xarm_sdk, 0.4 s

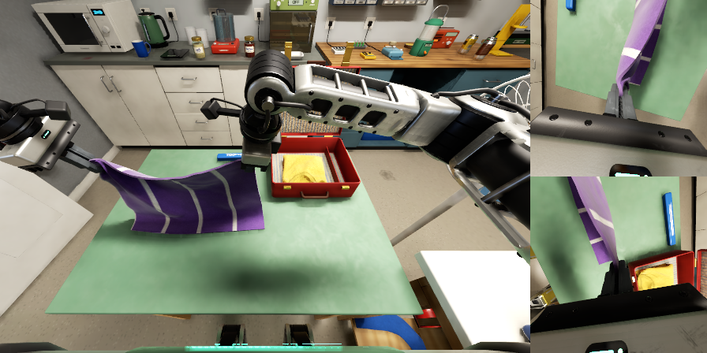R 410 37 233, 22 21 -95, 97 0 23, 3. L 410 394 232, 22 -21 -95, -97 0 -23, 3. Base. Head 0 49. Camera 118 0 526, 66 0 -75, 0 -100 0
right.set_servo_cartesian([410.3, 36.5, 232.6, 166.6, -11.6, 92.7])
right.set_gripper_position(22)
left.set_servo_cartesian([409.7, 393.8, 231.8, -166.6, -11.7, -92.9])
left.set_gripper_position(22)
base.move(0.0, 0.0, 0.0)
head.move(-0.1, 48.6)

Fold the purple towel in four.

right.set_servo_cartesian([442.4, 36.4, 204.8, 169.5, -11.7, 92.1])
right.set_gripper_position(4)
left.set_servo_cartesian([442.7, 393.9, 205.1, -169.5, -11.9, -92.4])
left.set_gripper_position(3)
base.move(-0.2, 0.0, 0.0)
